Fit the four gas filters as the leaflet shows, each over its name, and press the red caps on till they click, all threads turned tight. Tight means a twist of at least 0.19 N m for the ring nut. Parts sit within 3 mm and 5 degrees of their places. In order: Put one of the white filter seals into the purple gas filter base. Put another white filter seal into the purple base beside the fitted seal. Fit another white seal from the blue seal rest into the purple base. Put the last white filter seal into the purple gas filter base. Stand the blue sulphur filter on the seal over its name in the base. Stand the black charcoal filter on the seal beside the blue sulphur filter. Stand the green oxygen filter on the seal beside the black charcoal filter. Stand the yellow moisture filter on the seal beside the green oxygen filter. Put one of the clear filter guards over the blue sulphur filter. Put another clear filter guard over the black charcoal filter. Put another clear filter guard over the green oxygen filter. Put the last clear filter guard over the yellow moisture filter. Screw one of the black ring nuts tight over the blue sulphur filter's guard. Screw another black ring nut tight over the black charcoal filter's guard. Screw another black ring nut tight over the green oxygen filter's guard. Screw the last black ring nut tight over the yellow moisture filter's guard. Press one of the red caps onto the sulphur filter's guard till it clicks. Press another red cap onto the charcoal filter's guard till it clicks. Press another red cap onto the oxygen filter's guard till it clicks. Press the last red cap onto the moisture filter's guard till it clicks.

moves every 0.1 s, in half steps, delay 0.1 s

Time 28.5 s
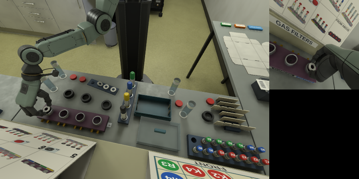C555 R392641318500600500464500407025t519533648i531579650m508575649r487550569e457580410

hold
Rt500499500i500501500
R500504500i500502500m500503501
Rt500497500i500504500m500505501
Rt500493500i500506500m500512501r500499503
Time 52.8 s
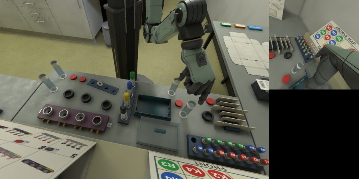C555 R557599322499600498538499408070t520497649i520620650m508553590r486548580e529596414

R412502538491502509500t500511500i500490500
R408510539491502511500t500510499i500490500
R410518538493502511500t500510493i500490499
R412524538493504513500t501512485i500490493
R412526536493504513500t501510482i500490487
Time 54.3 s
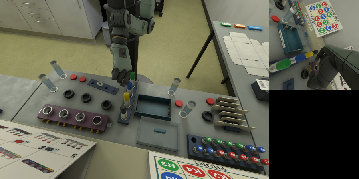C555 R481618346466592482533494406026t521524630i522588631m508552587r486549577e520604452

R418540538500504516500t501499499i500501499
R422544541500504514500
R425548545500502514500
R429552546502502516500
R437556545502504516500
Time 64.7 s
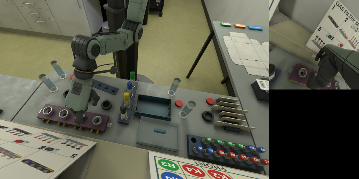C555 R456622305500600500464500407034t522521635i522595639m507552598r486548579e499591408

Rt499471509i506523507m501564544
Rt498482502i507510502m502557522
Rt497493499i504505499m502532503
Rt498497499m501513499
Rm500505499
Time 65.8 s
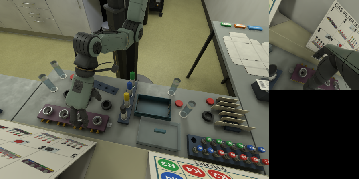C555 R458619306500600500462500407101t520496649i531615652m508619650r486548579e499591409

R529480529500514500500t500509500m500489500
R532484531500514500500t500509500i500496499m500489500
R532486533500514500500t500510500i500494500m500489500
R532490533502514500500t500510500i500491500m500489500
R532492533502514500500t500509500i500489500m500489500
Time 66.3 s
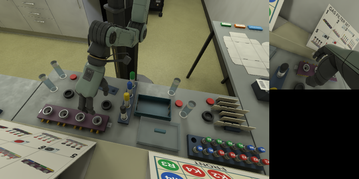C555 R466614315500600499451499413073t520512649i530607650m508602650r486548579e505595415

R532492533500514500500t500509500i500489500m500489500
R532494533502514500500t500509500i500489500m500489500
R534494532502514500500t500508500i500489500m500495500
R534496532500514500500t500507500i500489500m500495500
R532496533500514500500t500503500i500495500m500496500
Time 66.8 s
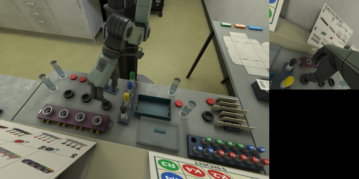C555 R475612324499600499439499421045t520525649i530590650m508588650r486548579e511598422

R532498533502514500500t500499500i500499500m500499500
R534498532502514500500t500504499i500498499m500497499r500500499
R534500532502514498500t500501500i500498500m500499500r500500501
R532500533500514498500t500502500i500499500r500500501
R532500533500514500500t500505499i500498500m500497499r500500498
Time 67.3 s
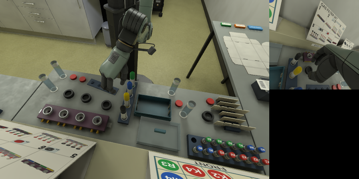C555 R484612333500600499428499430036t520528649i530585650m508584650r486548579e516601429

R534502534502514500500t500501500i500499500m501500500r501500500
R534506534502514500500t500499500r500500501
R532508533502514500500r500500501
R529512529502512500500m500501500
R525518523500510500500
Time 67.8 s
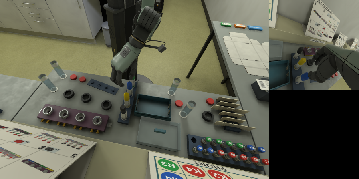C555 R493613343499600500419499441036t520529649i530584650m509584650r487548580e519602436

R518518518500506500500
hold
R500502502
hold
hold
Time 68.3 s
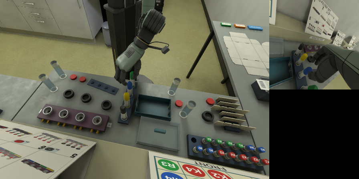C555 R496616346499600500417499444036t520528649i530584650m509584650r487548580e520603440

R500518500500500498500
R500538502
R500546502
R500544502502500500500t500502500i500499500m500498500
R500530500t500505500i500495500m500495500
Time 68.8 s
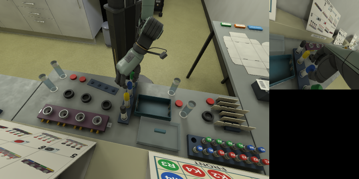C555 R496624346500600500417500444036t520528649i530584650m509584650r487548580e520603444

R500514500t500505500
R500506500t500505500i500495500m500495500
R500504500t500504500i500495500m500495500
Rt500504500i500495500m500495500
Rt500499500i500495500m500495500
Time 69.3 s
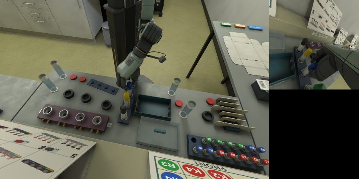C555 R496627346500600501417501444023t520534649i530577650m509577650r487548580e520603445

Rt500501500i500499500m499500500
Rt501509498i500497499m499497499r500500499
Rt501517495i499495498m499495497r500500496
Rt502521494i499492497m500492496
Rt501518494i499491497r500500496
Rt501518495i498489497m500491497r500500497
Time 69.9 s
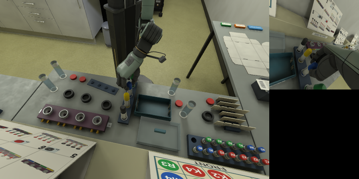C555 R496627346500600501417501444019t520537648i531576650m508575649r487549576e520603446

R500496500r500500497
R500478500i498490497r500500497
R496458498r500501497
R473444493500498498500
R444440484500494498500r500501497
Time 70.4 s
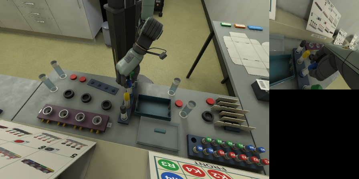C555 R495621346500600500418500443019t520537648i531575650m508574650r487549571e520603444

R419450477500490500500
R405464475500488502500
R398476473500488500500r500501498
R396480472500488500500
R396484472498488502500
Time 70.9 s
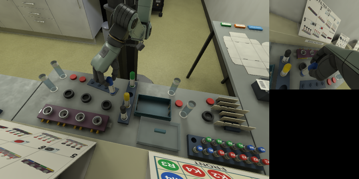C555 R471610339501600501424502435019t520537648i531575650m508574650r487550568e514601431

R396488472498488502500
R396490472498488502500
R396492472498488500500
R396496472498488500500
R396498472498488502500
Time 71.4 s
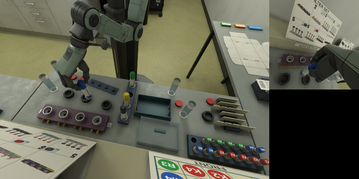C555 R442607331501600501432502427019t520537648i531575650m508574650r487551567e500596419

R396500472498488502500
R396502472498486502500
R396506470498486502500
R398510471498488500500
R402516473498490500500
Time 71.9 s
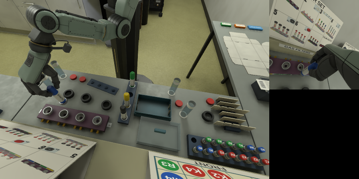C555 R413608323501600501442501418019t520537648i531575650m508574650r487551567e481585409

R410520474498490502500
R431526478498492502500
R452530485498496502500
R477522493498498502500
R496510496
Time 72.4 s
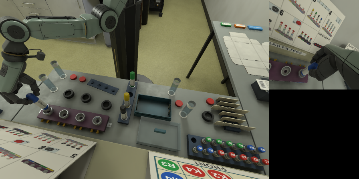C555 R393615318501600501448502414019t520537648i531575650m508574650r487551567e466573403

hold
hold
hold
hold
hold
R502498500
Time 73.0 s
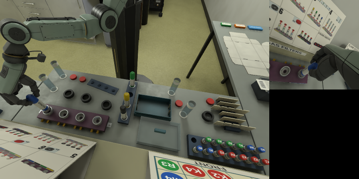C555 R393615317500600500449501414019t520537648i531575650m508574650r487551567e466573403

hold
hold
hold
R502510500498500500500
R504520502498500502500
R502524504498500502500
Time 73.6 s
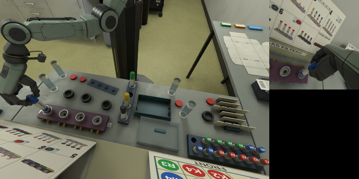C555 R393616317500600500449500414019t520537648i531575650m508574650r487551567e467573403

R500520502
R500512500
hold
hold
hold
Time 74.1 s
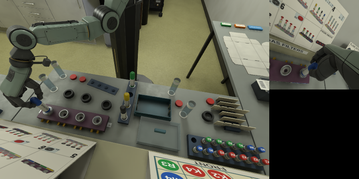C555 R393621317499600499449499414019t520537648i531575650m508574650r487551567e468575404

hold
R500498502
hold
R500498502
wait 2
R500500500t501514496i499492497m500494497r500501500
Rt500505499i500497499m500498499
R500500500t500499500i500501500m500501500r500499500
R500500500r500499500
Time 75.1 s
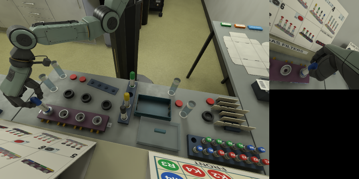C555 R393621318499600499449499414020t520536649i531575650m508575650r487552567e468575404

Rt500499500i499501500m500501500
Ri500501500m500501500
Rt500498500i500503500m500503500
Rt500494500i500507500m500508500r500499504
Rt500494500r500499506
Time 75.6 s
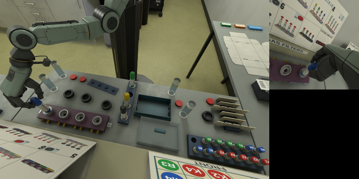C555 R393621318499600499449499414025t519533649i531579650m508578650r487550567e468575404

Rt500496500i500504500m500505500r500500508
R502498500r500499507
R502482502r500499506
R502460502r500499504
R508444499
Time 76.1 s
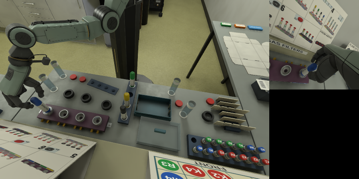C555 R393618318499600499449499414036t519528649i531584650m508584650r487549578e468575404

R524440497
R556450496
R584464494502502500500
R602478494502504500500
R606488494
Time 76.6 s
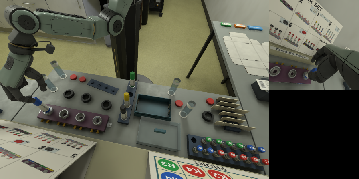C555 R407605317499600499447498415036t519528649i531584650m508584650r487549579e473578404

R604494494502502498500
R604498492
R604502492502502498500
R606504492
R606506492500502498500
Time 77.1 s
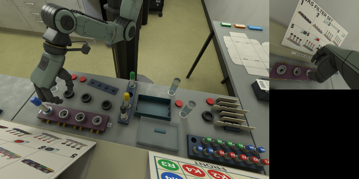C555 R436603315499600499445499416036t519528649i531584650m508584650r487549579e489587406

R604508494500504498500
R604510494
R604512492502502500500
R602514492502502500500
R602518494502502498500
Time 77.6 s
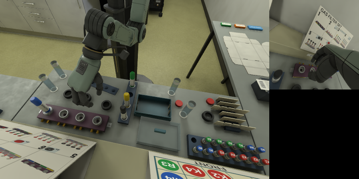C555 R465606313499600499443499418036t519528649i531584650m508584650r487549579e503593410

R598524495
R592530494500502498500
R570532494
R544532497
R520520498
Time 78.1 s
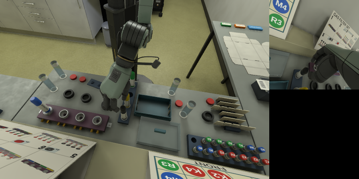C555 R489614312500600500441500419036t519528649i531584650m508584650r487549579e514596414

hold
hold
hold
R500520502
R500540502
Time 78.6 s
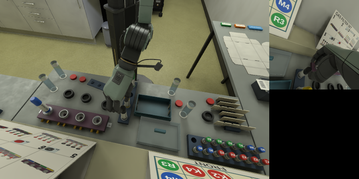C555 R490616311500600499442500419036t519528649i531584650m508584650r487549579e515596415

R500548500
R500542500t500502500i500498500m500498500
R500530500t500506500i500495500m500495500
R500516500i500495500
R500506500500500502500t500505500i500495500m500495500
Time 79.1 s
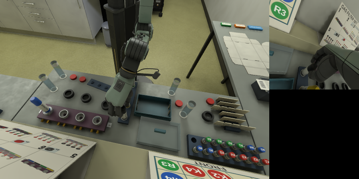C555 R490626312500600500442500419030t519532649i531581650m508581650r487549579e515598419

R500504500t500505500i500495500m500495500
Ri500495500m500495500
Rt500499500i500499500m500495500
Rt500502499i500498499m500499499
Rt501510497i499496498m500497498r500500499
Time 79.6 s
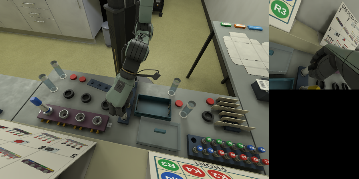C555 R490627312500600500442500419022t519534649i531576650m508575650r487549579e516598419

Rt502518495i499493498m500495497r500500496
Rt501515496
Rr500500496
Ri499492498r500500497
R500496500r500500497
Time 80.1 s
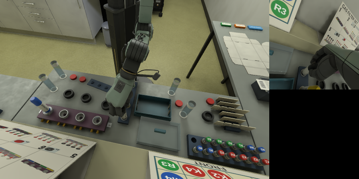C555 R490627312500600500442500419019t519537648i531576650m508575649r487549575e516598419

R500480500r500501497
R496462500
R478448501t502515496m499494498r500501497
R454444501t502516496i498492498m499493498r500501497
R428452502500498498500t502518495i498491497m499492497r500501497
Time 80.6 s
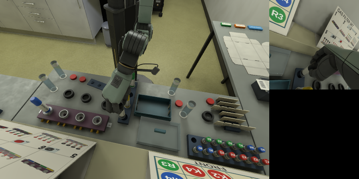C555 R487618312500600500442500419019t519537648i531575650m508575649r487550570e515597417

R410466502502496498500t502518495i498490497
R402476503r500501498
R402482503500498502500
R402486503498496502500
R402488503
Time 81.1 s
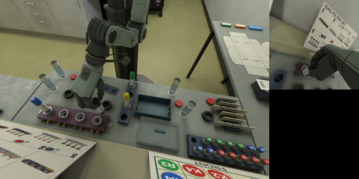C555 R461611312500600501444501417019t519537648i531575650m508575649r487551567e504593411

R400490503500498500500
R400494503500496500500
R400498503
R402502503500498502500
R404506503498498502500
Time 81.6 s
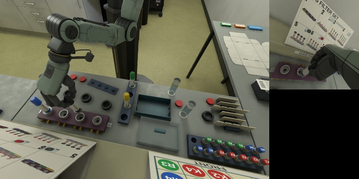C555 R433609313501600501447501415019t519537648i531575650m508575649r487551567e490588406

R410512502498498502500
R430520502
R456524501500498500500
R482516502
R498504500498500502500
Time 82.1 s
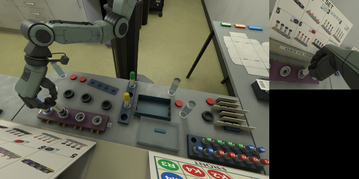C555 R414614313501600501449501414019t519537648i531575650m508575649r487551567e479581404

R504498500
hold
hold
R502508502498500500500
R504516504494500501500
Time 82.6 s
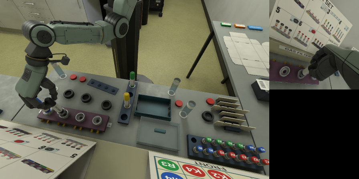C555 R414615313500600500449500414019t519537648i531575650m508575649r487551567e479582404

R504520504
R502518502
R500516500
R500514500
R500508500
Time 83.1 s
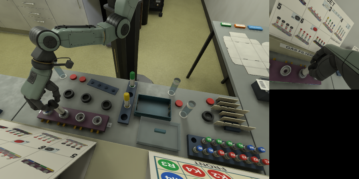C555 R415620314500600498449498414019t519537648i531575650m508575649r487551567e481584407

hold
hold
R502500500t501513497i499492498m500494498
R500502500t500505499i500497499m500498499
R500502500t500499500i500501500m500501500
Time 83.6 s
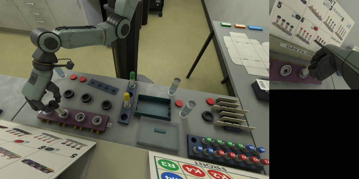C555 R415621314500600498449498414019t519537649i531575650m508575650r487551567e481584407

hold
Ri500501500m500501500
Rt500499500i500501500m500501500
Rt500497500i500503500m500503500
Rt500493500i499507500m500507500r500499504
Rr500498506
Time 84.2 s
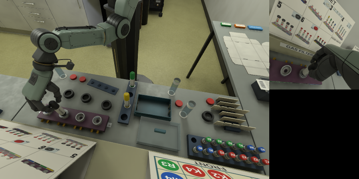C555 R415621313500600498449498414026t519533649i531579650m508578650r487551567e481584407

Rt500496500i500504500r500499506
R500498500r500499507
R500480500r500499506
R502460502r500499505
R511444507r500499503
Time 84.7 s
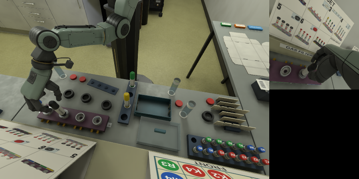C555 R415618313499600497449498414036t519528649i531584650m508584650r487549577e481584407

R522440514500502500500
R550448529500508500500r500500501
R575464544502512500500
R588478550502512500500
R592488552502514500500
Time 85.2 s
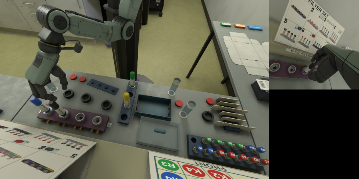C555 R427605321499600497443497418037t519528649i531584650m508584650r487548580e486588409

R592496552502514498500
R590498552504512498500
R591502554504512498500
R593504554502514498500
R593506554502514498500
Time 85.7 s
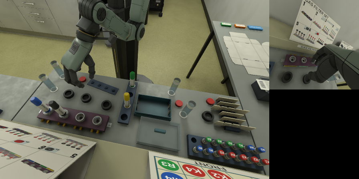C555 R453604336499600498433497426037t519528649i531584650m508584650r487548580e502597422

R592508552504514498500
R592512552504512498500
R590514552504512498500
R591518554502514500500
R591522554502514500500
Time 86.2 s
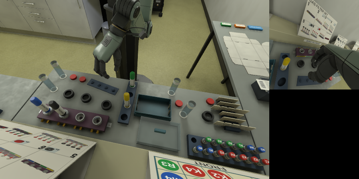C555 R478606350499600499424498435037t519528649i531584650m508584650r487548580e516602437

R588526552502512498500
R582532547504512498500
R562536535504510498500
R539534522
R517522510
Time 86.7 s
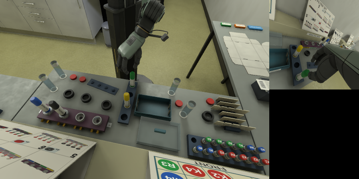C555 R498614362499600500417499444037t519528649i531584650m508584650r487548580e520604454

R506508503
hold
hold
hold
hold
R498518500
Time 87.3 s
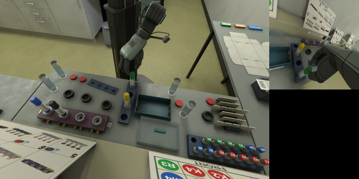C555 R500616363500600500417500444037t519528649i531584650m508584650r487548580e520603457

R498538500
R498546500
R500542500t501502500i500497500m501498500
R500528500t501505500i500494500m501495500
R500516500t500505500
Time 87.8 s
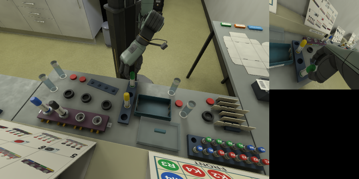C555 R500625363500600500417500444036t519528649i531584650m508584650r487548580e520603462

R500508500t500505500i500494500m500495500
Rt500504500i500494500m500495500
Rt500504500i500494500m500495500
Rt500499500m500495500
Ri499499500m500498500
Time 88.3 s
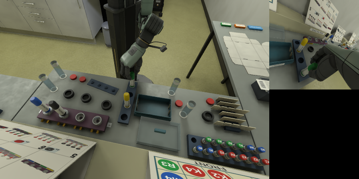C555 R500627363500600500417500444022t519534649i531575651m509576650r487548580e520603463

Rt501509498i499495499m499497499r500500499
Rt502518495i499493497m499495497r500500496
Rt502523493i499490496m499493496
Rt502520494m500492496r500500496
R500500500i498489497r500500497
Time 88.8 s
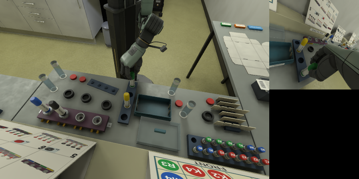C555 R500627363500600500417500444019t520536648i531574650m508574649r487548577e520603463

R500496500r500500497
R500478500r500500497
R496458496r500501497
R478446480500496500500
R456444463500492500500r500501497
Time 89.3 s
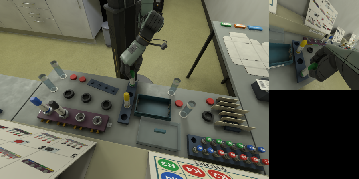C555 R499622363500600500417500444018t519536648i532573650m508574649r487549572e520603461

R438452447500488500500
R424466436500484500500
R418476433500484500500r500501498
R418482433498484500500
R418486431498484502500
